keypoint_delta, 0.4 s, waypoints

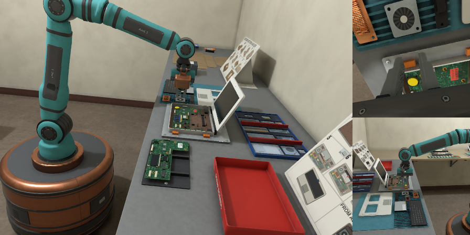R 62 429 1171, 0 100 1, 100 0 -4, 23. Camera 478, 4 43 90, 100 -9 0

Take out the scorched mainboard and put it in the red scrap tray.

R507508354500500498500500498
